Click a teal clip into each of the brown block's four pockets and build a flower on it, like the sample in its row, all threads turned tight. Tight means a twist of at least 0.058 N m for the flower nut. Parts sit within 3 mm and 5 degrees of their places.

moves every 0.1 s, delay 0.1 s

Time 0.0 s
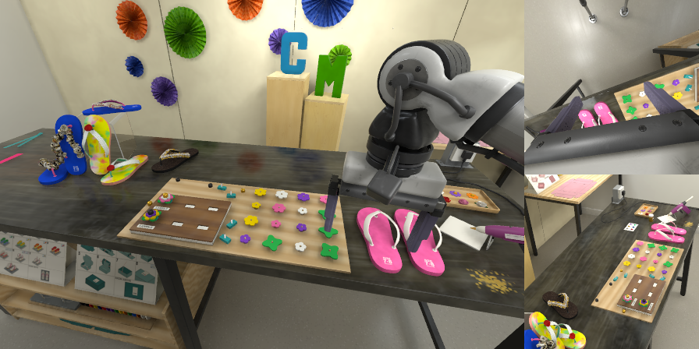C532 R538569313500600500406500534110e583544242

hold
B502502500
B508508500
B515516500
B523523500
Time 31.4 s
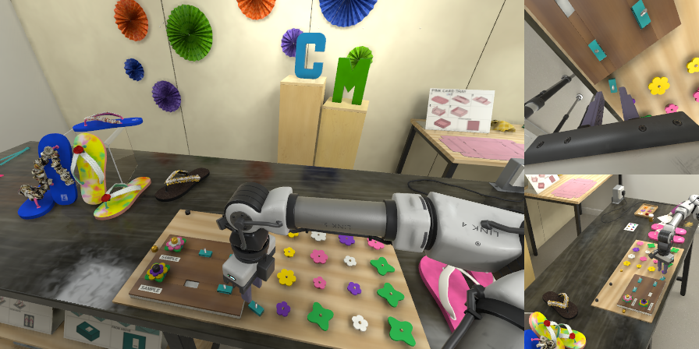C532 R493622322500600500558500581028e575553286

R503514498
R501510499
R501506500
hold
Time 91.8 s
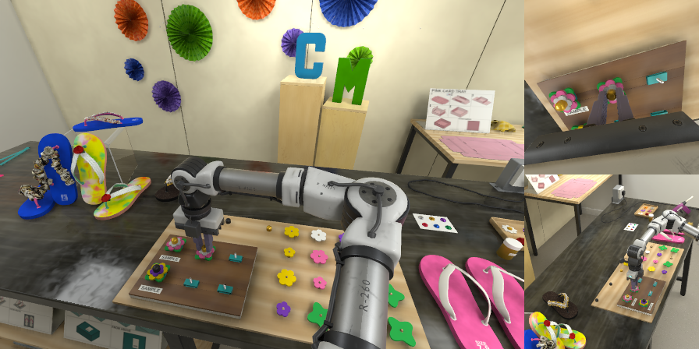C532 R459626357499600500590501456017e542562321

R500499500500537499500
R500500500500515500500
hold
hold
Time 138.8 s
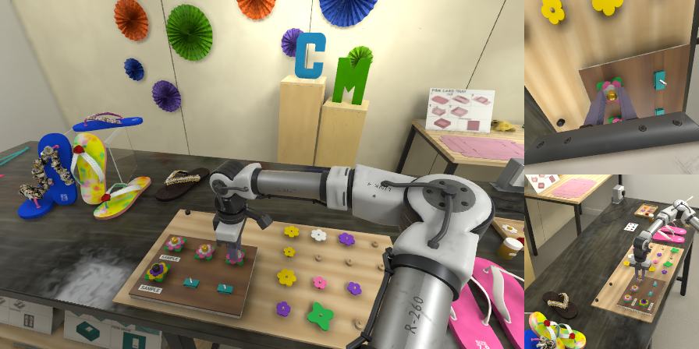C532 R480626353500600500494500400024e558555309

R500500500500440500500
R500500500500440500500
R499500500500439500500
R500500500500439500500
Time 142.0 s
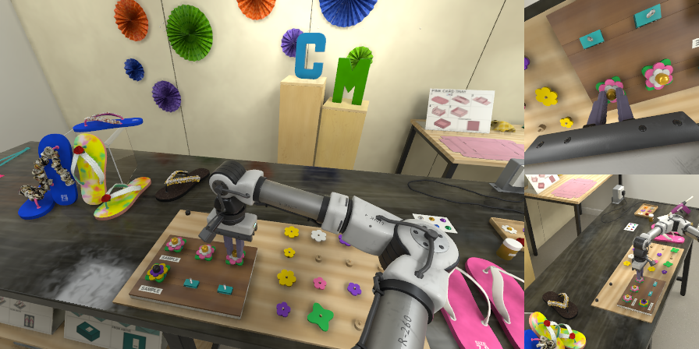C532 R480626353500600500413500549017e560577312

R500500500500561500500e500494499
R500500500500561499500
R500500500500561499500
R500500500500561500500
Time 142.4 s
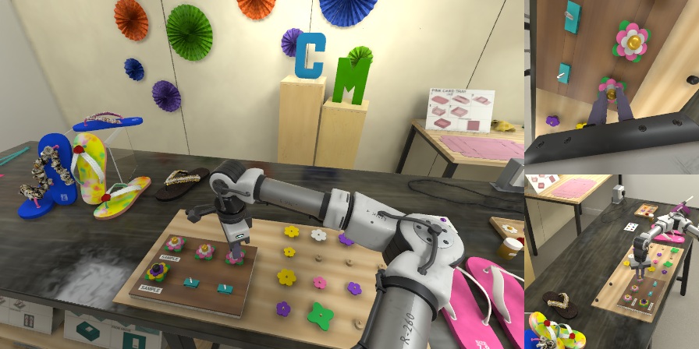C532 R480625353500600500482500598017e560573312

R500500500501561500500e500494499
R500500500501561500500
R500500500500561500500
R501500500500561500500
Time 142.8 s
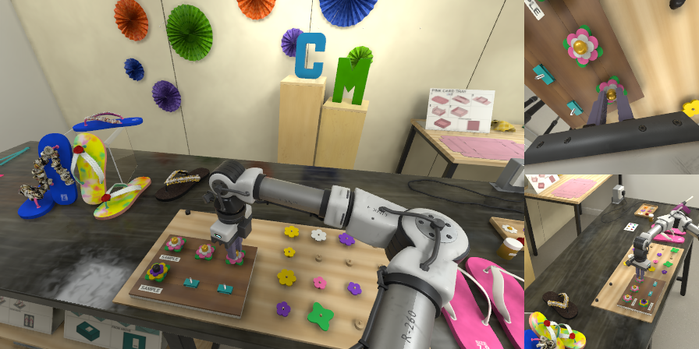C532 R480626353500600500564500577017e560570311

R500500500500561500500
R500500500500561499500
R500500500500561499500
R501500500500561500500e499490498
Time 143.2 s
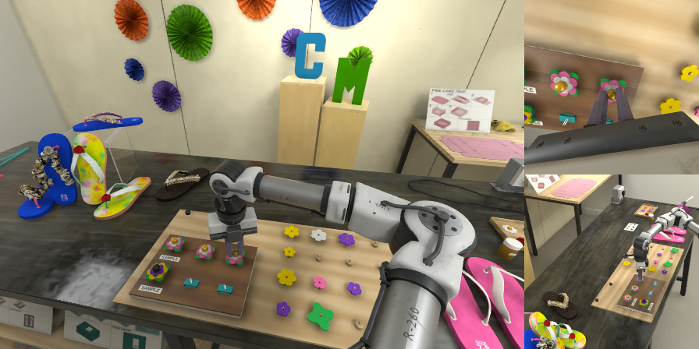C532 R480626353500600500600500500017e559565311

R501500500501562500500
R501500500500558500500
R501500500500537499500
hold
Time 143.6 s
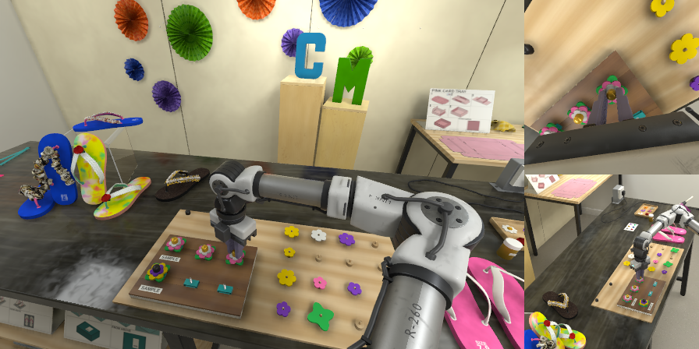C532 R480626353499600500568501427017e559561310

R500500500500503500500
hold
hold
R501500500500500500511
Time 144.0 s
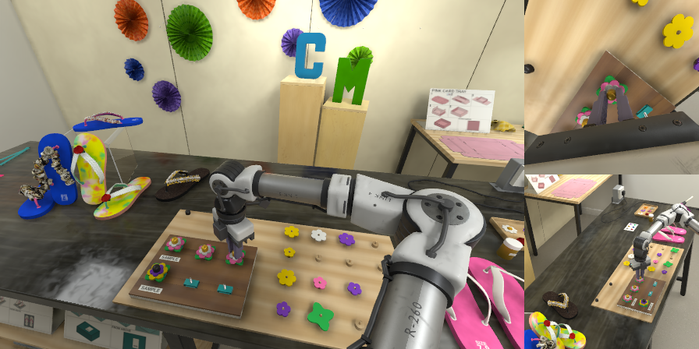C532 R480626353500600500564500423017e559561310

hold
hold
hold
R500497500500500500529
R503487498
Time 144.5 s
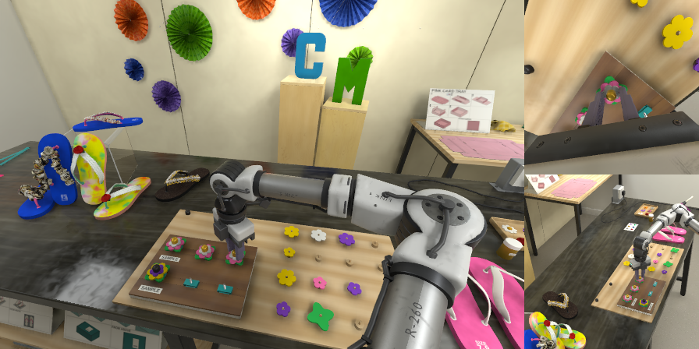C532 R480626353500600500564500423035e559561309

R510477495500498500500
R530481485500494500500e524495475
R550492476500491500500e539503460
R560500471499490500500e546507449
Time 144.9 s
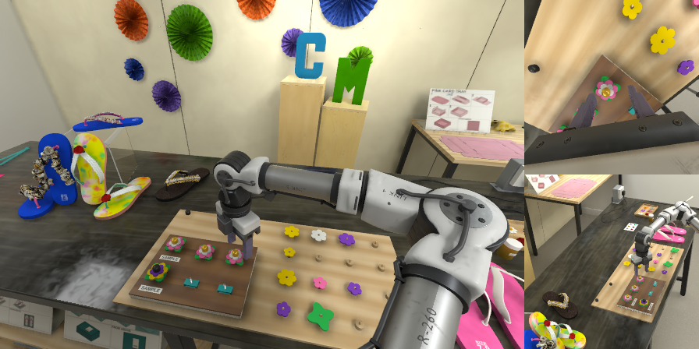C532 R488619349500600500568500427057e568559299

R561500470499489500500e544510444
R561500470500489500500
R562501470500489500500
R562501470499489500500
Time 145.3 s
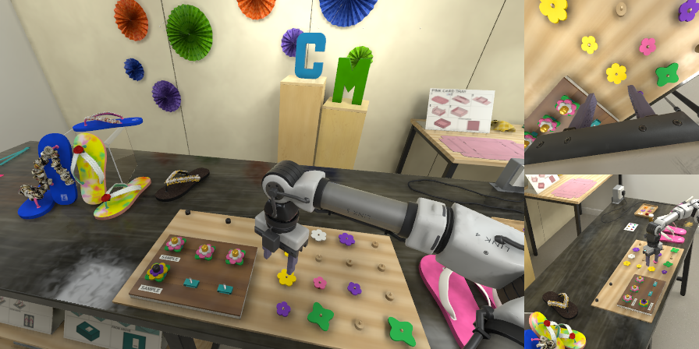C532 R514619336500600501578501438057e585563274

R561500470499489500500
R561500470499490499500
R561500470500490499500e511517434
R561500470500489500500e505519438
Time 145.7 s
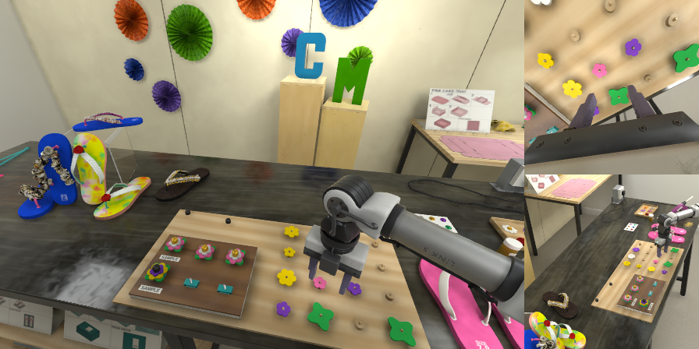C532 R539619323500600500587500451057e592569246

R560501471499489500500
R555505474499490500500
R547511477500492499500
R531518485500495499500
